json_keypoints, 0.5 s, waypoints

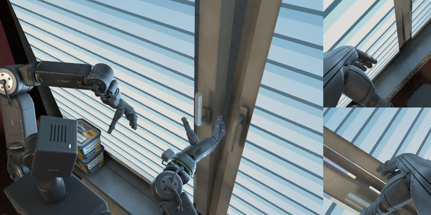R 386 -261 1575, 75 60 26, 61 -79 5, 81, tips 13 -8 104, 18 86 105, 4 87 105, -10 85 102, -23 84 88. L 336 8 1420, -38 -9 -92, -91 21 35, 81, tips 13 10 103, 18 -89 104, 3 -89 105, -11 -90 102, -24 -88 86. Camera -114 -535 2087, 59 49 -64, 63 -78 -1
{"right": {"points": [295.5, -333.7, 1543.9, 355.0, -221.7, 1573.0, 416.8, -301.0, 1577.6], "thumb": [12.8, -7.7, 104.2], "index": [18.0, 85.8, 105.4], "middle": [3.7, 86.5, 105.4], "ring": [-10.5, 85.4, 102.5], "little": [-23.4, 84.4, 87.7]}, "left": {"points": [381.7, 18.0, 1530.2, 290.6, 18.4, 1437.4, 382.2, -3.1, 1401.8], "thumb": [12.6, 10.3, 103.3], "index": [17.7, -89.0, 104.3], "middle": [3.3, -89.5, 105.3], "ring": [-10.6, -90.1, 102.1], "little": [-23.7, -87.9, 85.8]}}

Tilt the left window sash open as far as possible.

{"right": {"points": [253.1, -368.2, 1544.3, 312.5, -256.2, 1573.2, 374.4, -335.4, 1578.0], "thumb": [13.1, -10.1, 103.5], "index": [18.0, 89.5, 104.7], "middle": [3.7, 89.8, 105.4], "ring": [-10.4, 89.8, 102.4], "little": [-23.3, 87.5, 85.9]}, "left": {"points": [380.3, 16.5, 1530.4, 289.3, 17.0, 1437.4, 381.0, -4.6, 1402.0]}}
